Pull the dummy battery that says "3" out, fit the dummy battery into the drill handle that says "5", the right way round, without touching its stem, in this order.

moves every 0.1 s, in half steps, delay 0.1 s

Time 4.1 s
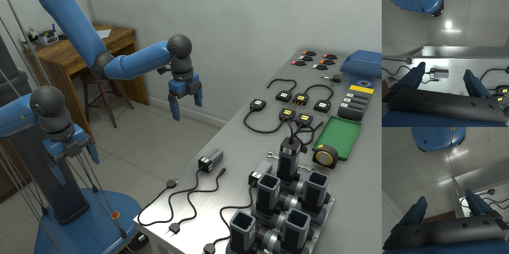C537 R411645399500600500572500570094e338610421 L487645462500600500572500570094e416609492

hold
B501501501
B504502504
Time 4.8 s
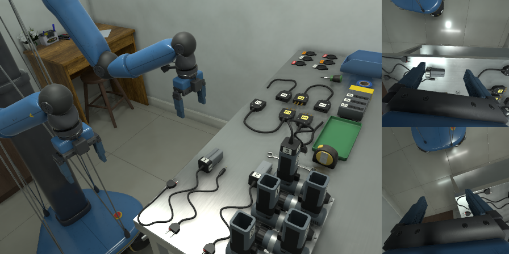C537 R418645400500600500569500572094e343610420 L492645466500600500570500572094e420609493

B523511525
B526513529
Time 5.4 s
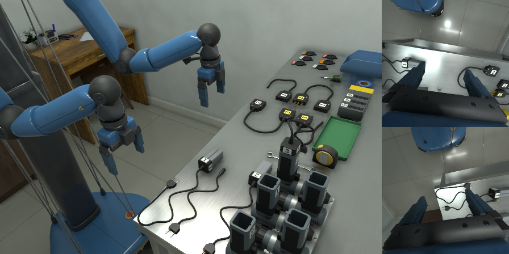C537 R444645406500600500560500580094e369610416 L509645480500600500560500580094e435609498

B535518538
B536518539
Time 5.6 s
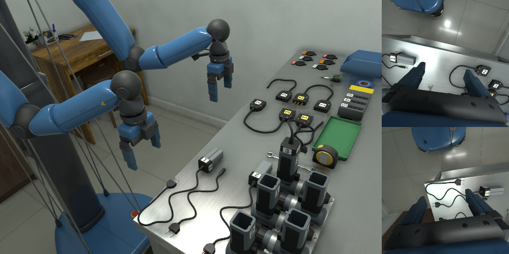C537 R459645410500600500554500584094e380610415 L519645489500600500554500584094e442609501

B535518539
B535518538
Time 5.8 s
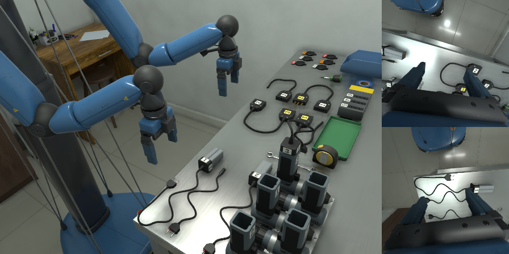C537 R472645415500600500549500587094e393610416 L527645498500600500549500587094e449609505

B534517537
B532516536
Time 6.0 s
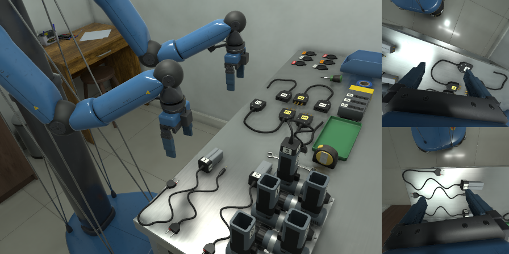C537 R484645421500600500544500590094e405610417 L534645506500600500544500590094e456609509

B530515534
B529514531
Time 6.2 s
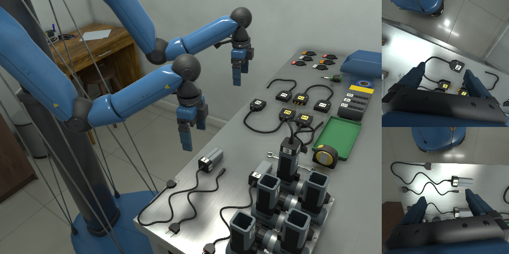C537 R495645427500600500539500592094e416610418 L540645515500600500539500592094e462609513

B526513528
B523511525
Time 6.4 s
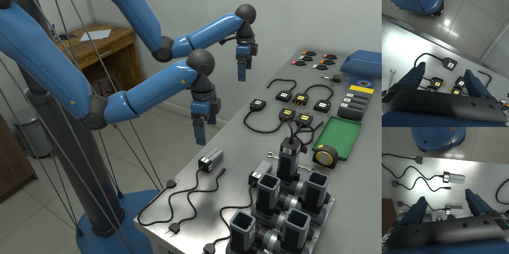C537 R502645431500600500535500594094e426610420 L544645521500600500536500593094e467609517

L498498500 B519509521
B516507517
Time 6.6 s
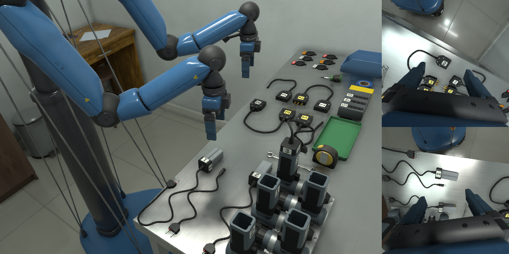C537 R511645437500600500531500595094e434610422 L549646528500600500531500595094e471609521

B512506513
B508504509
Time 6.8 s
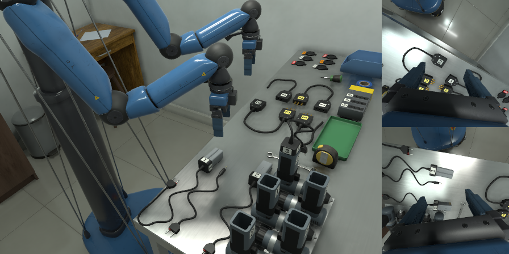C537 R515645440500600500529500596094e440610423 L551645533500600500529500596094e474609523

B504502504
hold
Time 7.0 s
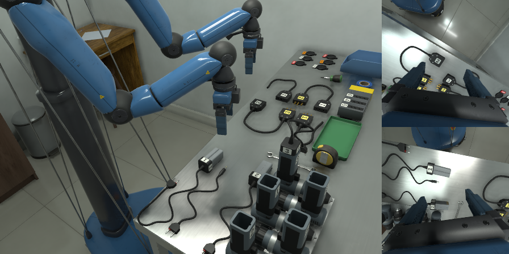C537 R517645442500600500527500596094e443610424 L552645534500600500528500596094e475609525

hold
hold
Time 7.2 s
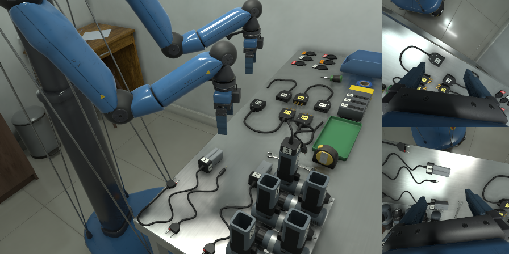C537 R517645442500600500527500596094e443610424 L552645534500600500528500596094e476609525

hold
hold
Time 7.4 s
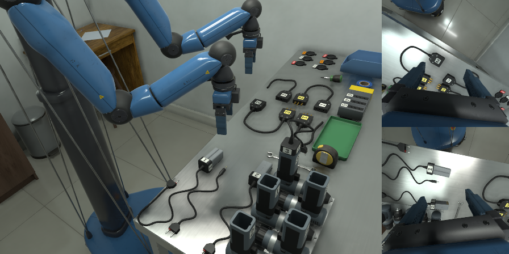C537 R517645442500600500527500596094e443610424 L551645534500600500528500596094e476609525

R504498499500498498500
R515486492502490488500
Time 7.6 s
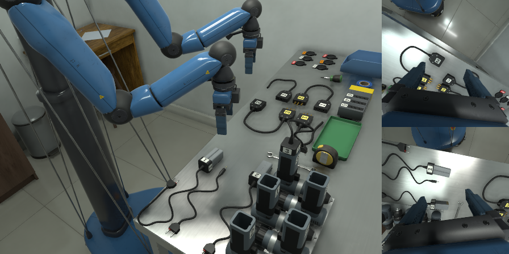C537 R517645442500600500527500596094e443610424 L552645534500600500528500596094e476609525

R531470479504478475500
R552452458500460476500
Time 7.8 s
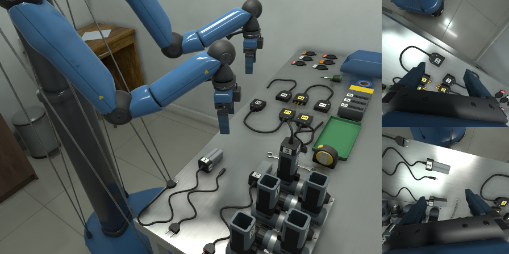C537 R520643440507600501522497598094e442610424 L552645534500600500528500596094e476609525

R570442441493444483500
R583438433489436492500
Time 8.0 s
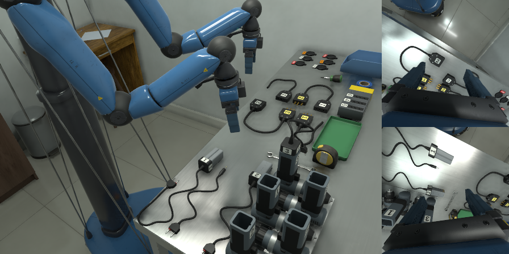C537 R526637435515599502503497600094e443610422 L551645534500600500528500596094e476609525

R585440431485434496500
R584452429484432502500
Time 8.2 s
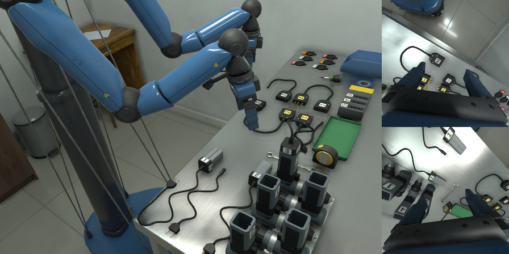C537 R533632429517599502485500599094e451607420 L551645534500600500528500596094e476609525

R580470429485432508500
R575484432490432512500
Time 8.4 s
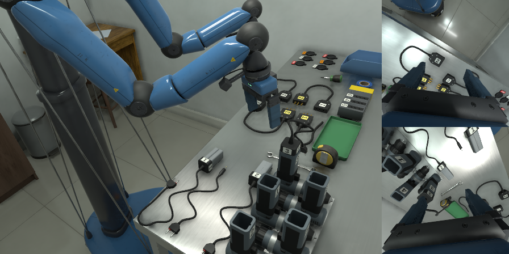C537 R545626419514599500453506588094e461602418 L552645534500600500528500596094e476609525

R567494437492438513500
R549498452494454515500
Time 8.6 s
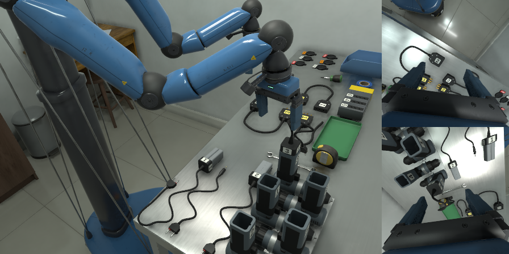C537 R553625411509600500432506573094e470594415 L552645534500600500528500596094e476609525

R530500471498472516500
R514500488500486510500
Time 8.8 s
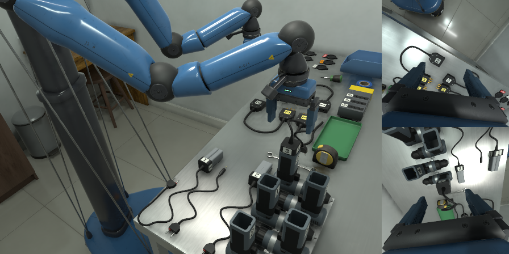C537 R558625406502600500422502562094e478587412 L552645534500600500528500596094e476609525

hold
hold
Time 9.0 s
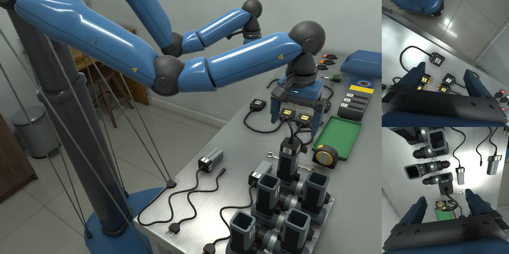C537 R559625405499600500419499559094e481583411 L552645534500600500528500596094e476609525

hold
hold
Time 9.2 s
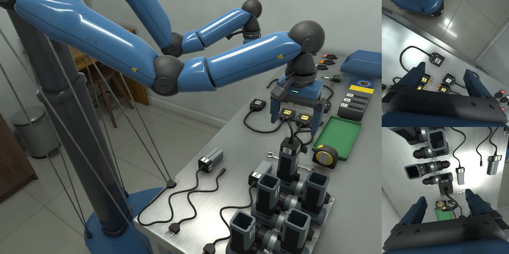C537 R559624405500600500419500559094e481583411 L552645534500600500528500596094e476609525

hold
R500516502500500500472
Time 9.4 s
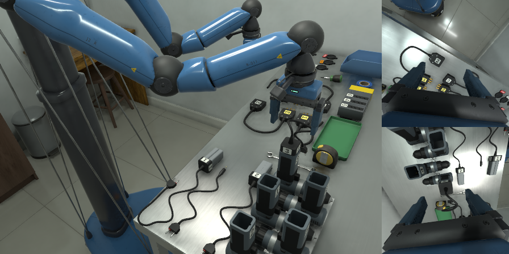C537 R559625405500600500419500559094e481583411 L551645534500600500528500596094e476609525

R498532502
R498548502
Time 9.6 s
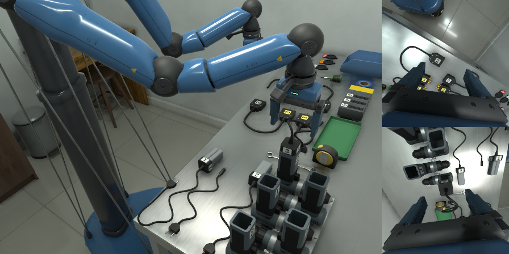C537 R559627406500600500419500559094e481583411 L552645534500600500528500596094e476609525

R498558502
R498558502
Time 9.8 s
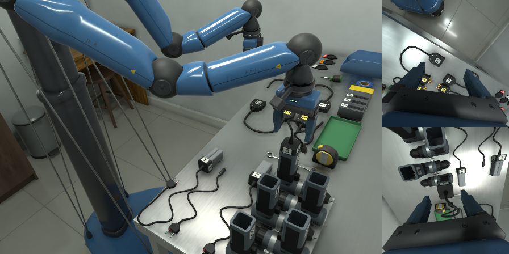C537 R559633406499600500419500559067e480584411 L552645534500600500528500596094e476609525

R498552500
R500538500
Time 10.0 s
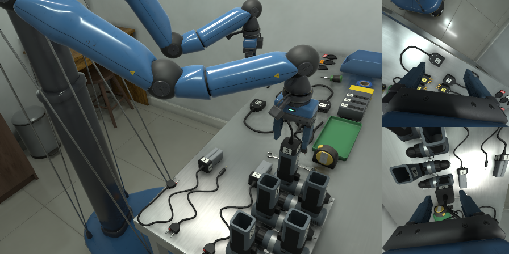C537 R558639406499600500419500559066e479585412 L552645534500600500528500596094e476609525

R500526500
R500512500
